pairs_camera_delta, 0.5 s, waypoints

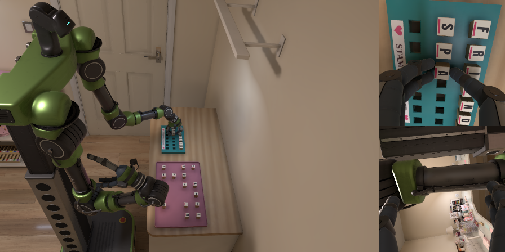R -335 160 989, -97 -14 17, 1 74 67, 126, tips 0 -75 146, 12 74 147, -12 74 147. L -111 48 1919, -13 62 78, 99 5 12, 22, tips 0 20 145, 12 -19 146, -12 -19 146. Base. Camera 1410, 10 -72 -69

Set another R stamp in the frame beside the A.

R: position x=+0 y=+1 z=-1 rotation rx=+0.2 ry=+0.2 rz=+0.0 | L: position x=+18 y=+38 z=-87 rotation rx=-5.4 ry=-4.2 rz=-7.2 grip=+31 thumb thumb_x=+0 thumb_y=+15 thumb_z=+0 index index_x=+0 index_y=-16 index_z=+0 middle middle_x=+0 middle_y=-15 middle_z=+0 | base forward=+0 left=+0 turn_left=+0.0
